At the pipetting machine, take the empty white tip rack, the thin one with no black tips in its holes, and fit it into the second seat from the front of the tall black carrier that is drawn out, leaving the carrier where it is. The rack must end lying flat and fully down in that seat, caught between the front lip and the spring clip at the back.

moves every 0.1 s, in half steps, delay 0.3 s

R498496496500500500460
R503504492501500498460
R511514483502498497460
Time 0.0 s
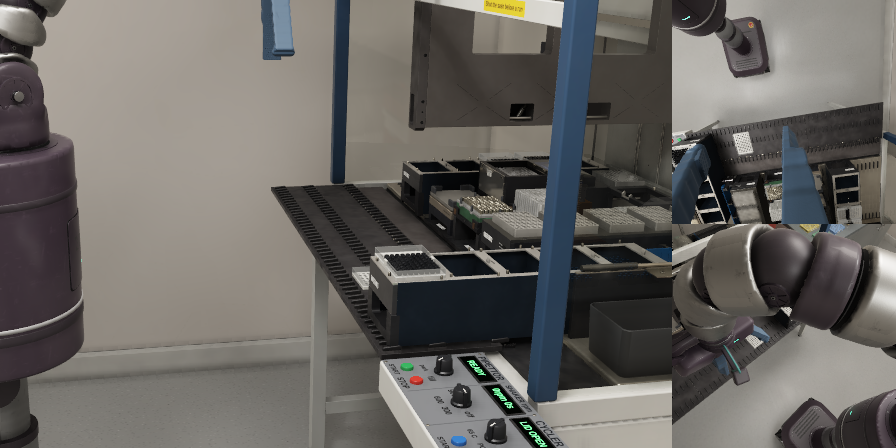C517 R470550706499600500477500597116e430457664

R520528468505496494460
R533544452507496491460
R544560441510496487460
R551568438514496483500
R552574437514496478500
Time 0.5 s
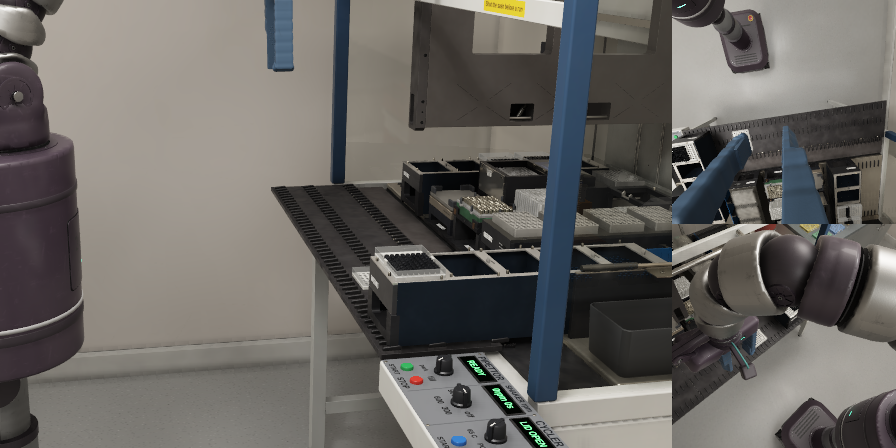C517 R473556701502600502476499597051e431457661

R553574440515496474500
R553574440516494470500
R553578442518492468500
R550582445516488467500
R551582448516484464500
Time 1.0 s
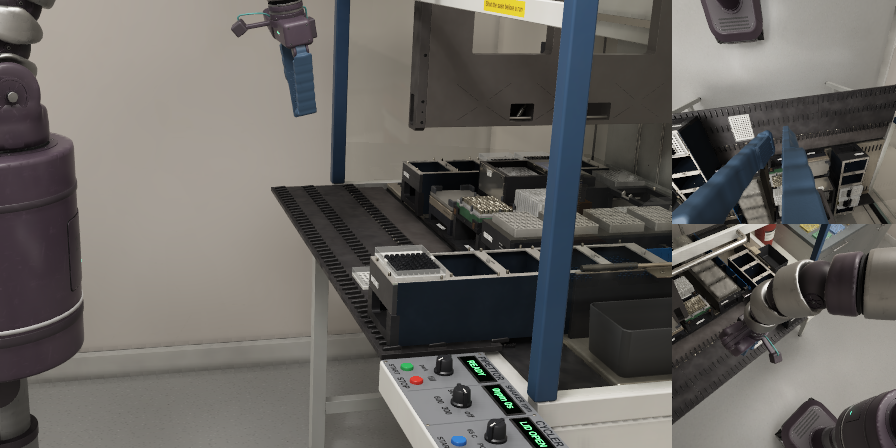C517 R488576685519597515471491595016e435461646

R545578452514480463500
R542576457514474463500
R537568466514470466500
R528562471513466470500
R524554479513462474500
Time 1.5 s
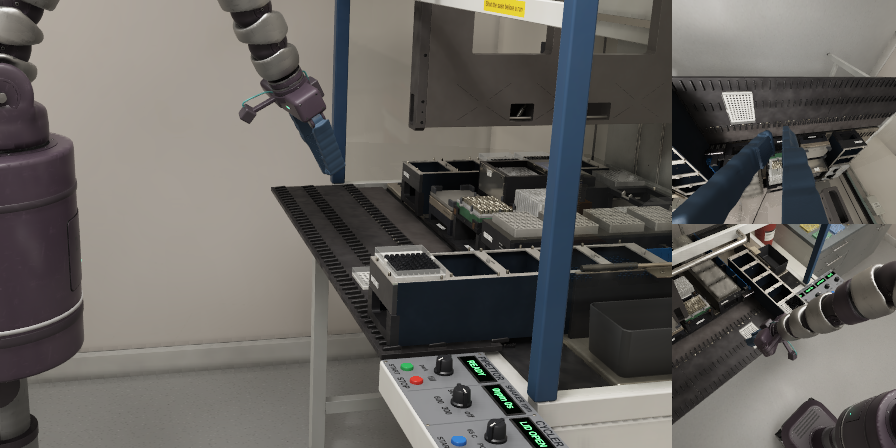C517 R502599672543584533453490588016e445477631

R518552481512460479500
R516544482510460480500
R512542484510458480500
R505540487508462486500
R505530491507468491500
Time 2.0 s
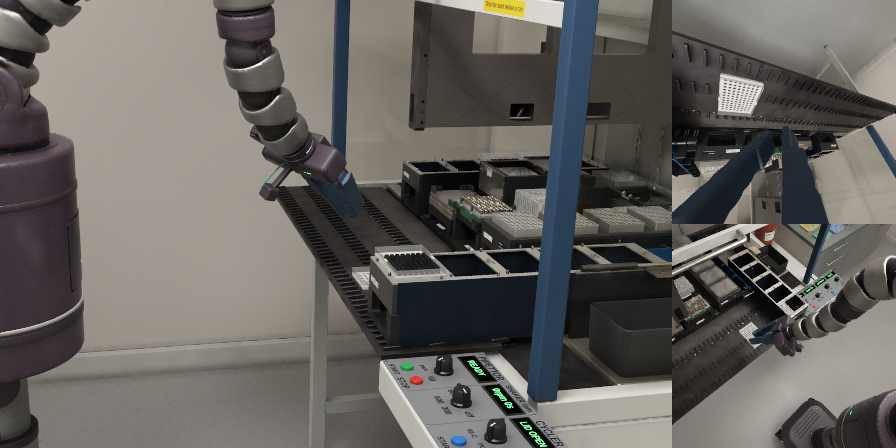C517 R509616665545568557424495565016e463502608

R498524493505474494500
R501514496502482494500
R497510498500492497500
R498502499501498498500
hold
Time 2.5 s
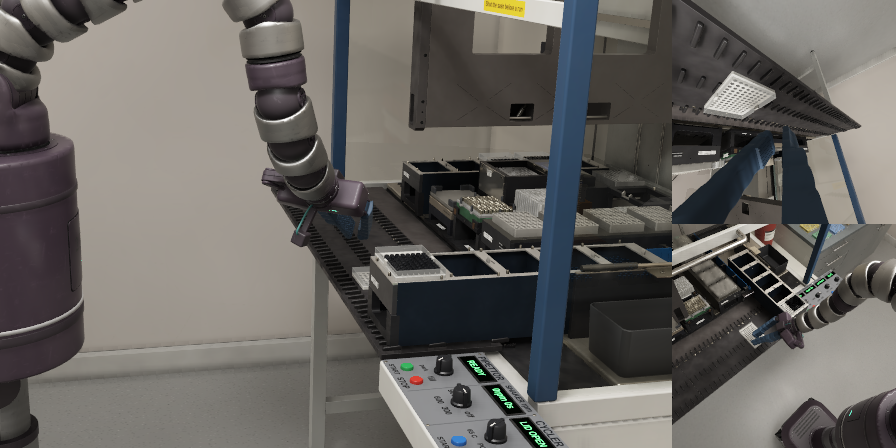C517 R511625663531560574408500539016e474519596

hold
hold
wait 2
R497492500
hold
hold
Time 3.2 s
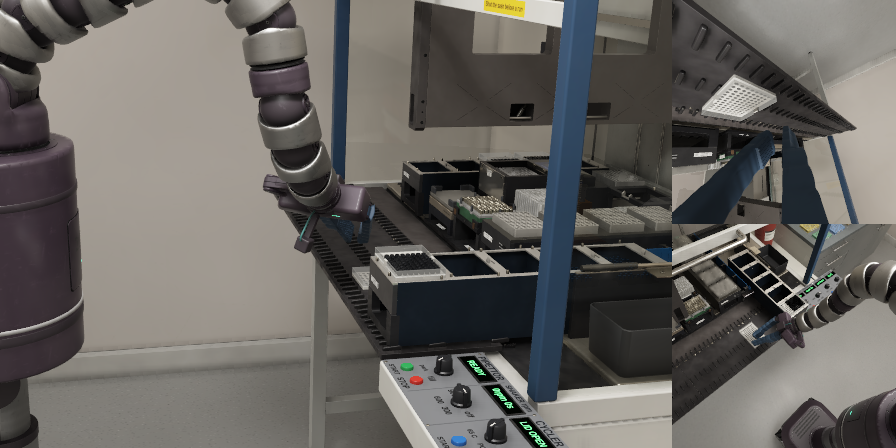C517 R511626663530559575407500537016e475521595

hold
R501512506
R504526511
R506538512500502497500
R505544509
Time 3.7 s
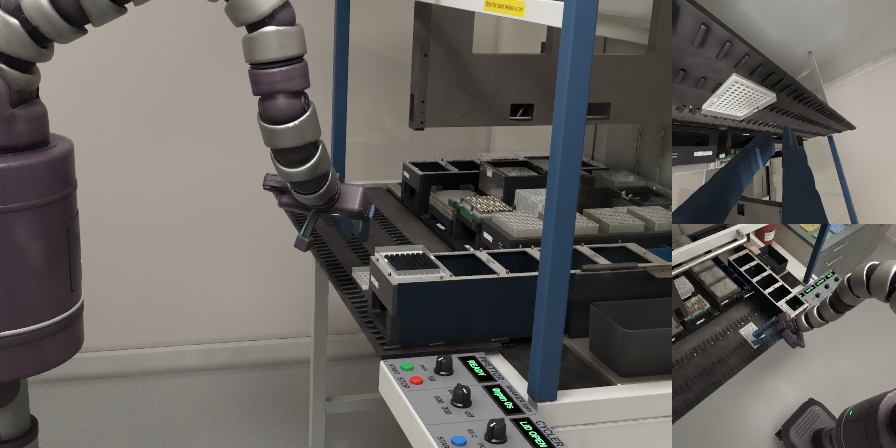C517 R511626663530559575407500537016e475521595

R501546506500504497500
R500542503
R497530500
R497518500
R500508500
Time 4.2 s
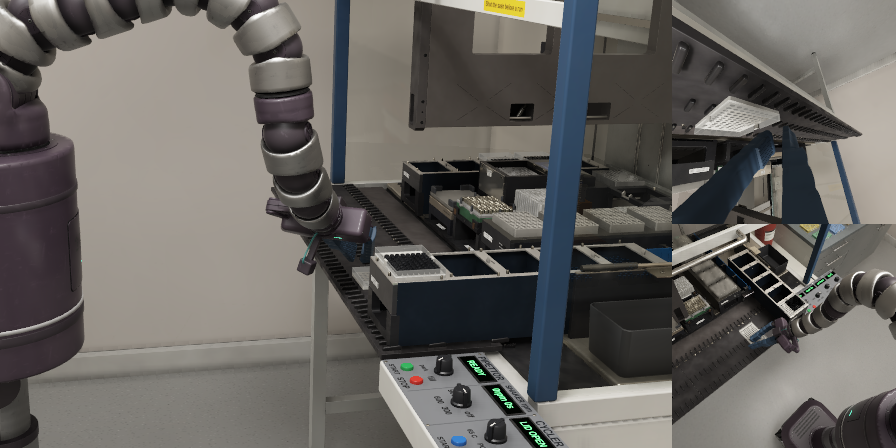C517 R513638665532558575407502538016e477532597

R501502498
hold
hold
R499496502500500500484
hold
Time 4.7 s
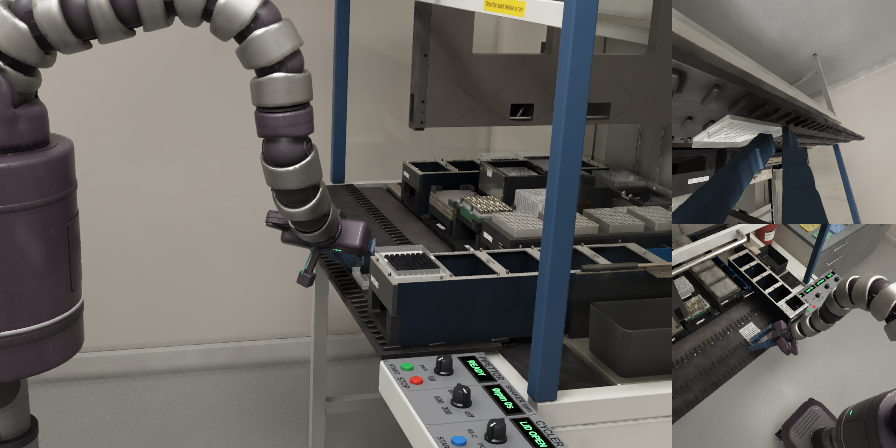C517 R513642665532559574408502538016e478537598

hold
hold
hold
hold
hold
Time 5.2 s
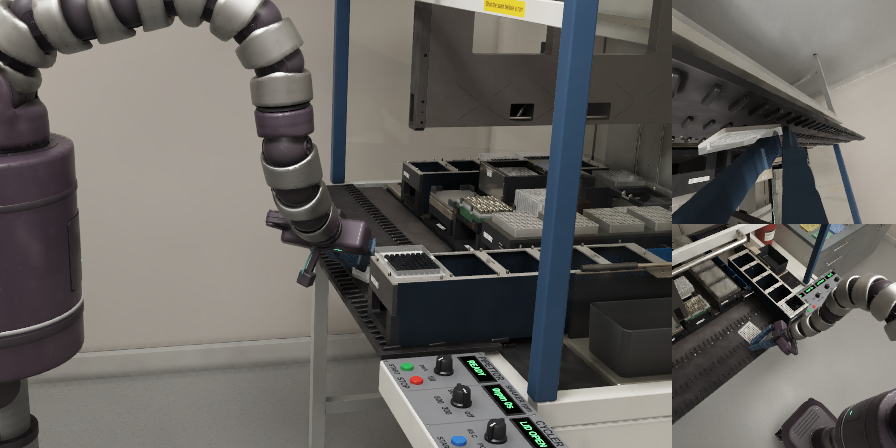C517 R513642665532559574408502538005e478537598

hold
R500482503500504500500
R503464505501510498500
R512442504502522497500
R523428503505532497500
R537420498508540496500
R543430491508544496500
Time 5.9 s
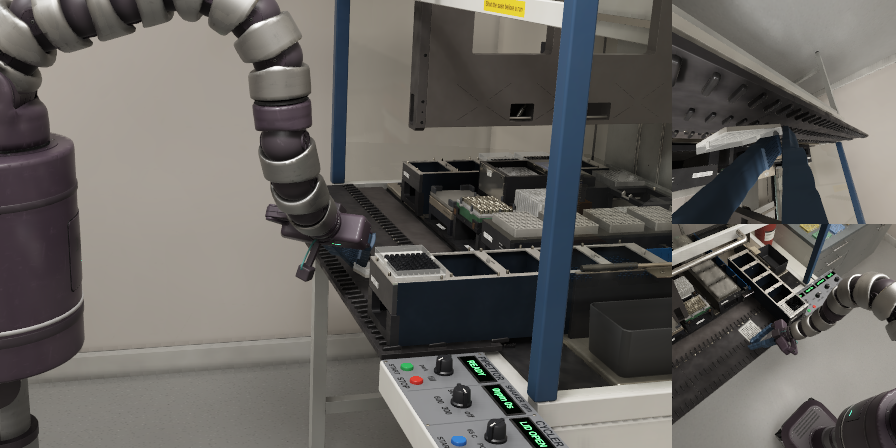C517 R514638666535558573409502542005e477534598

R551436484508546496500
R553444478508548496500
R558448472508548493500
R557452466508548493500
R556460460507548495500
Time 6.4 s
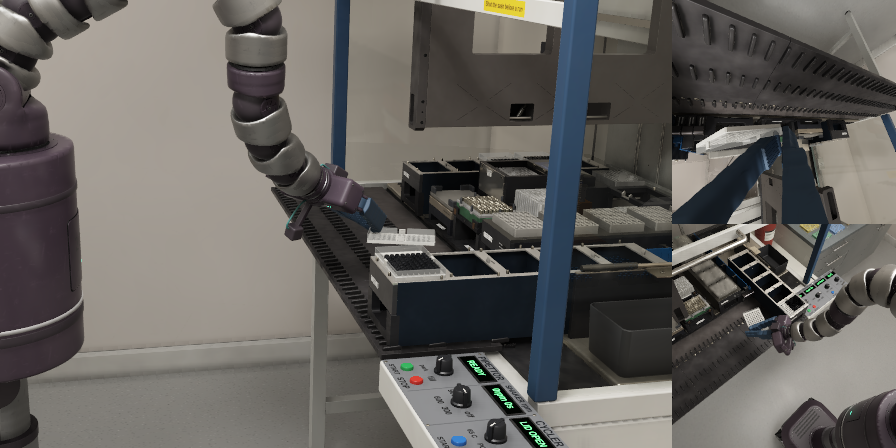C517 R524620664562553557431501573005e469521601

R559464454507550495500
R558466452505550494500
R560466446505550494500
R561470439507550495500e494510541
R559474434507550495500e493512545
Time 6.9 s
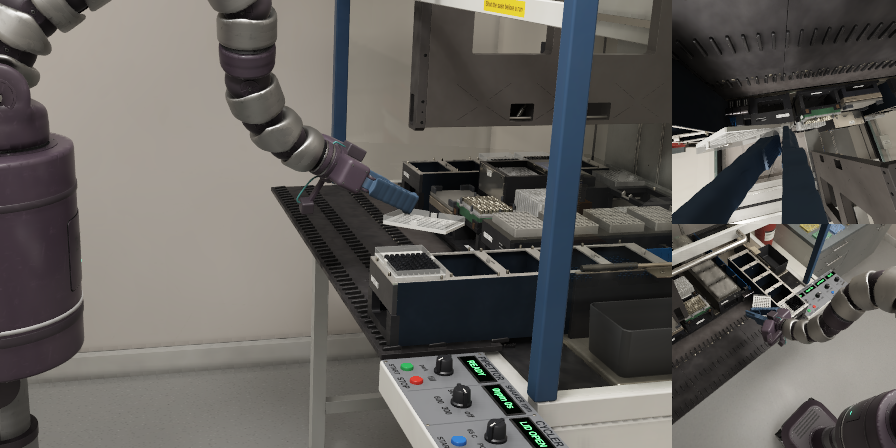C517 R540609654584547528470497595005e465516611

R556478425505550494500e499512563
R556480422505548494500e505512568
R548482423504544495500e506514563
R535490436502534497500e506518551
R523492452502524497500
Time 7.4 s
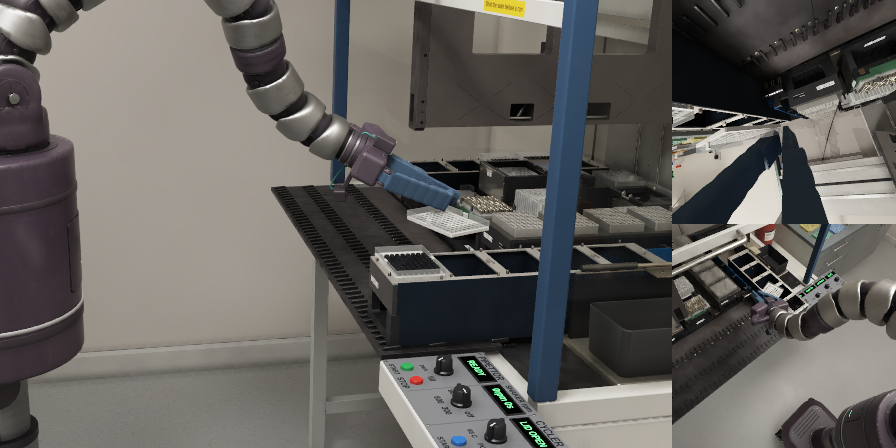C517 R557603636589544490514492599005e464517623

R515492468501514496500
R506494482500506497500
hold
hold
hold
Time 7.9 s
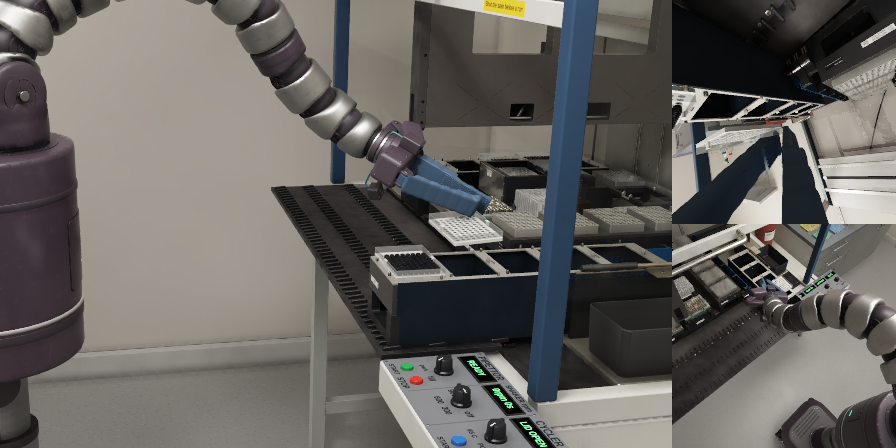C517 R566601621585542467541488591005e465520633

hold
hold
hold
R498496496
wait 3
R498510496498502499500
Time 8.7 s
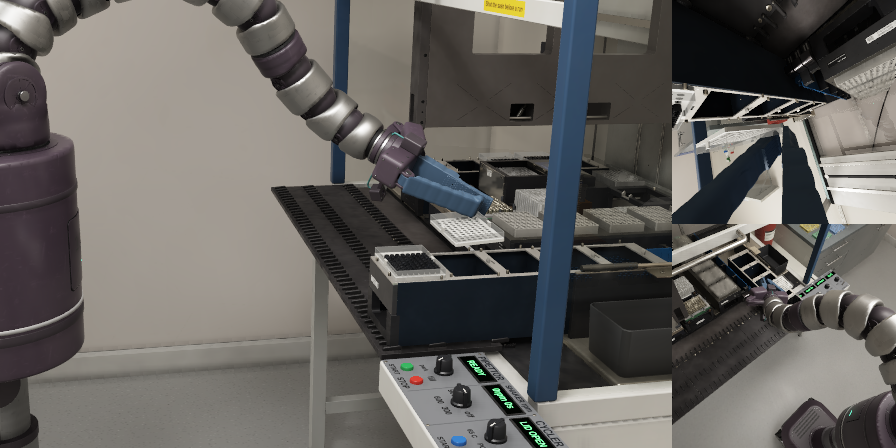C517 R566601620585542467541488590005e466520633

R496524492
R497528490499500494500
R499526489501500493500
R499522492502500494500
R499516494501500496500
R498510496
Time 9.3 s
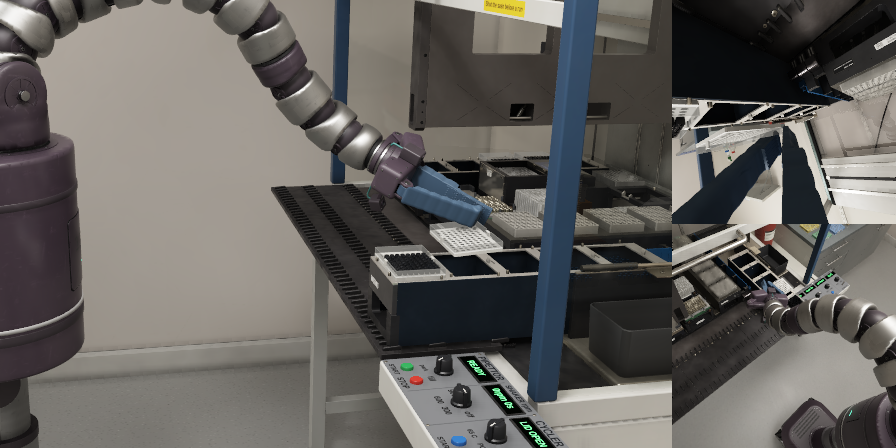C517 R566606619585540466542488590005e466525635

R497506498
hold
R494498498
R495498496502500504500
R498502496501500508500
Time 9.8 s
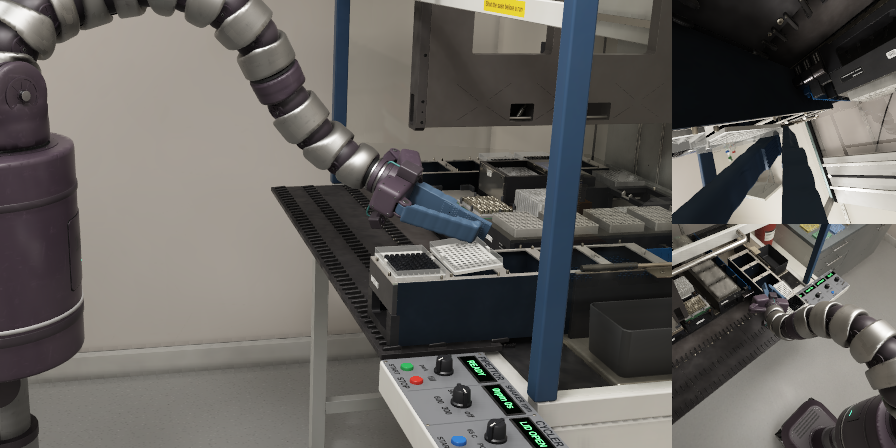C517 R566611617586537466541486590005e466531636

R500502497501500508500
R498502499502500507500
R498502496
R499502494500500503500
R499504492
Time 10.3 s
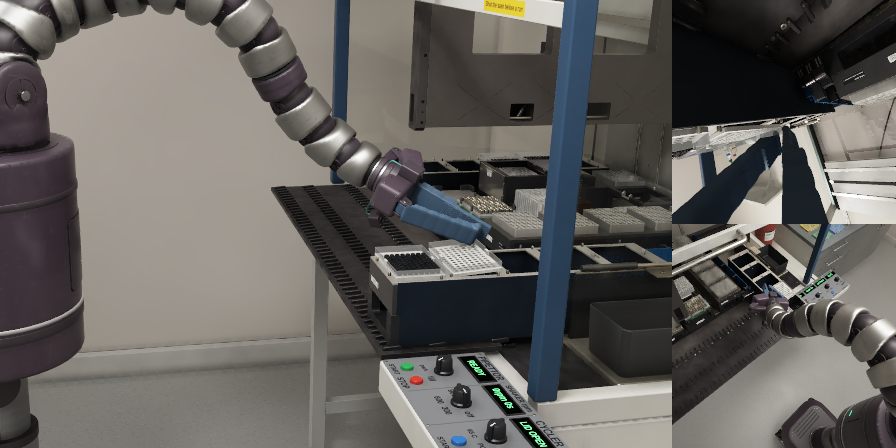C517 R566612617585541466542488590005e467529635

R499504494500500503500
R498506496499500504500
R498506496498500503500
hold
hold
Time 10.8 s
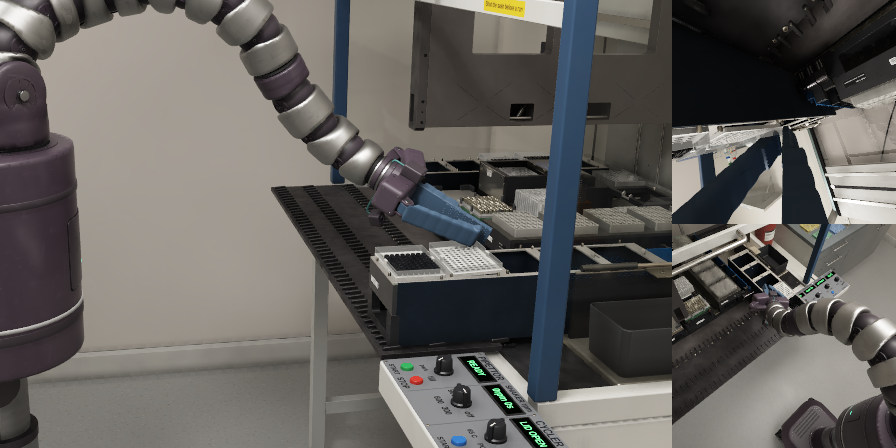C517 R566613617583544467542489590005e467529635

R498496499
hold
hold
hold
R498496499500500500510
R498496499500500500509
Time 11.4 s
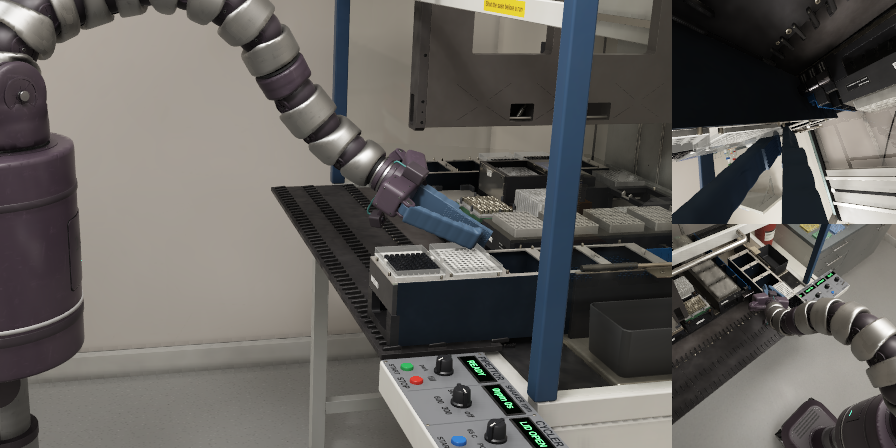C517 R566614617583545466542490590004e468529635

hold
hold
R497498498
R496496502
R495494503
R495490503
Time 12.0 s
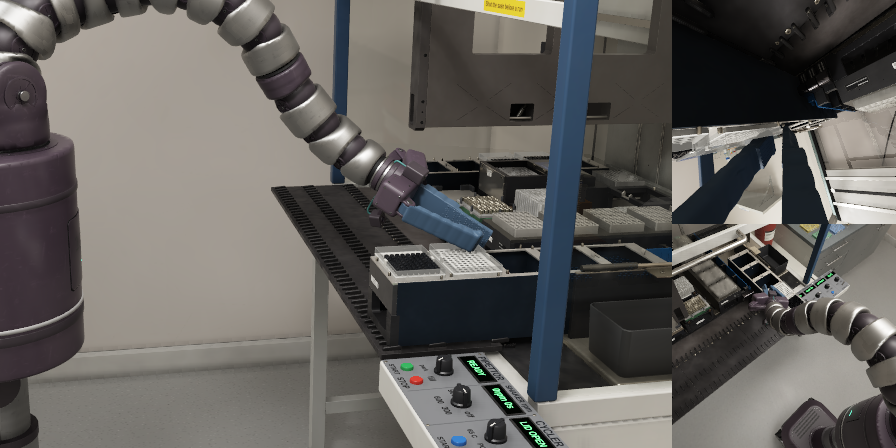C517 R566614617583545466542490590015e468529635

R497488500497500500535
hold
hold
hold
hold
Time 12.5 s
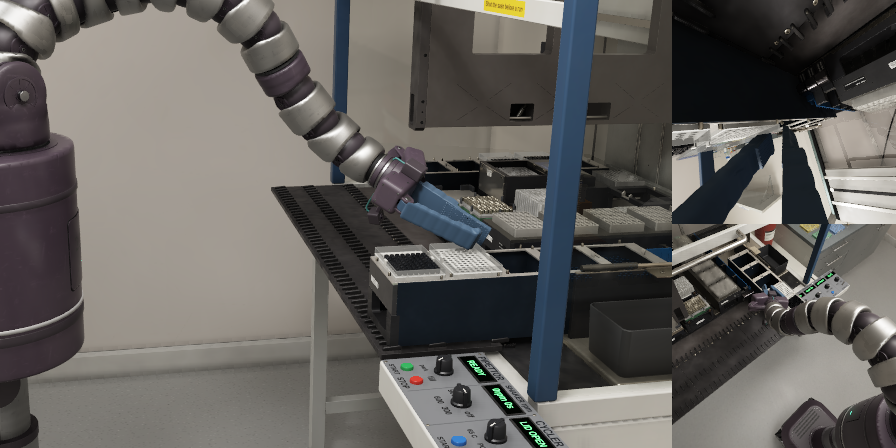C517 R566612617583545466542491590023e467528635

hold
R500496500
R504498501
R505500504499500502500
R502504504
R499506502
R497506498
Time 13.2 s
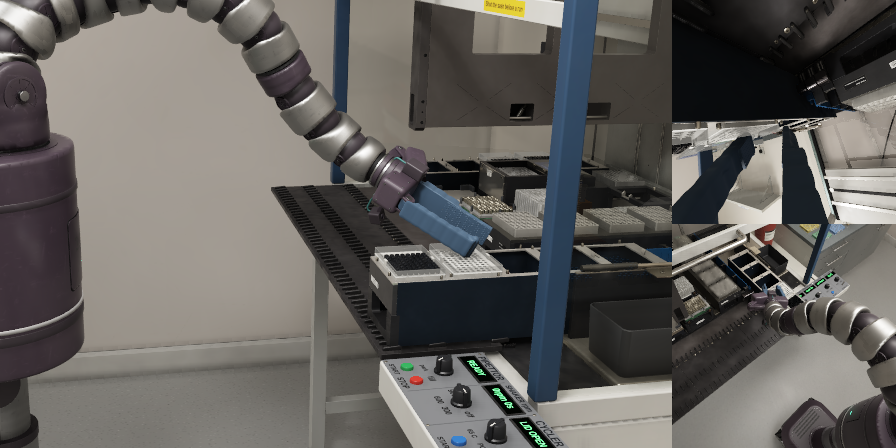C517 R566613618583545466542491590050e468528636

hold
hold
R496490499
R492474501
R481450505
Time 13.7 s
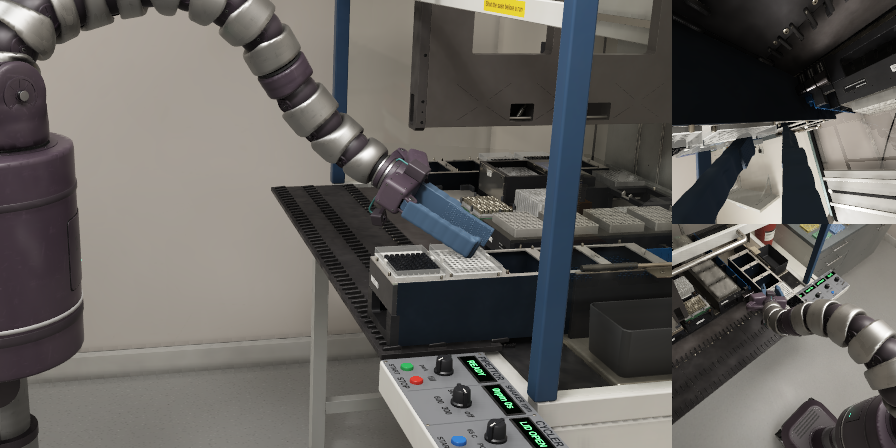C517 R567613618582545465542493591050e468529638

R467434512
R454428520
R442434526
R451448520500502500500
R469464511
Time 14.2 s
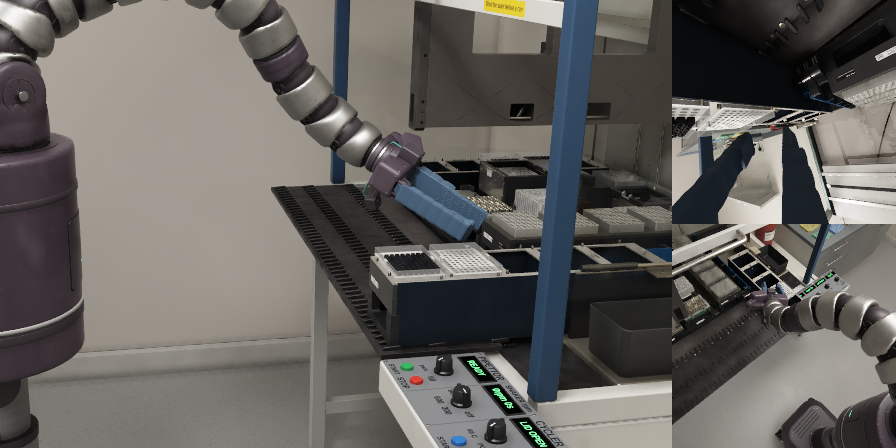C517 R563604620582545466542492591050e466520634

R484480508
hold
R497498498
hold
hold
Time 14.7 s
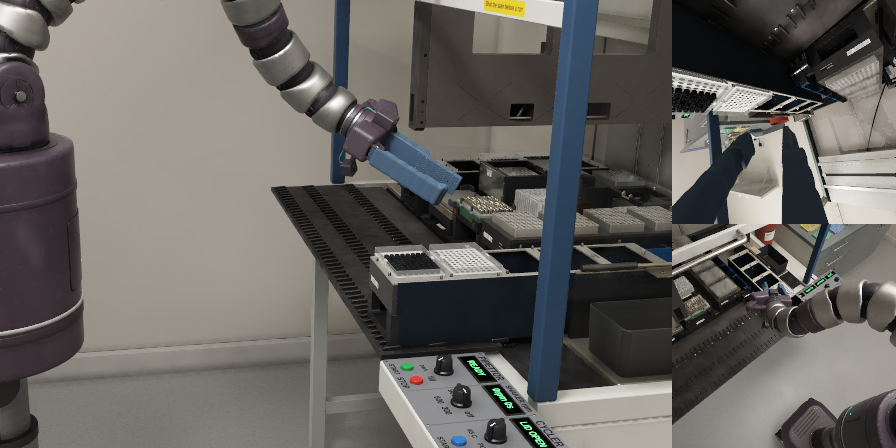C517 R553593626582545466542492590050e461508632

hold
R498496499
hold
hold
hold
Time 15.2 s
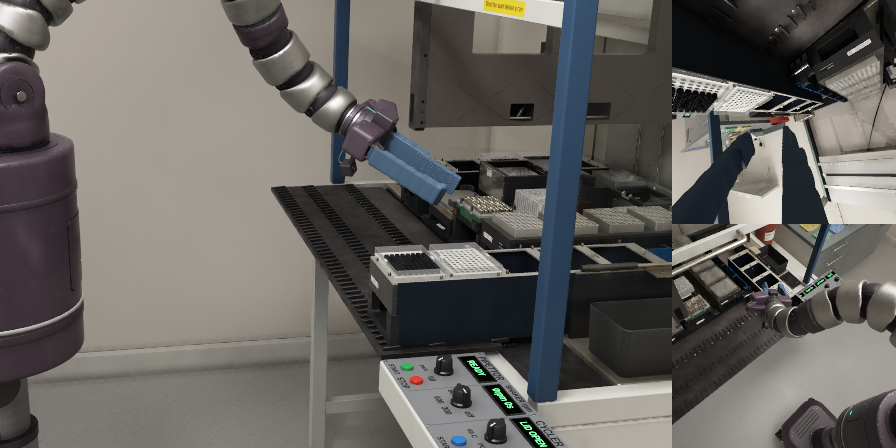C517 R553593626582545465542492590050e461508632

hold
hold
hold
hold
hold
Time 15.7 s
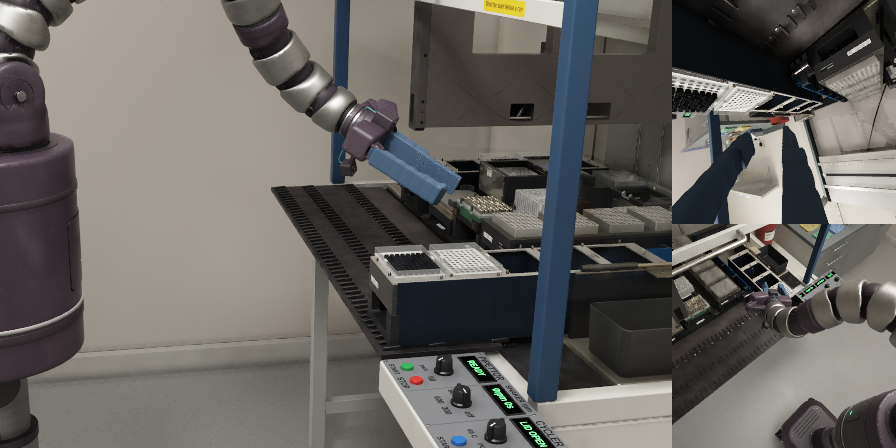C517 R553593626582545465542492590050e461508632

done
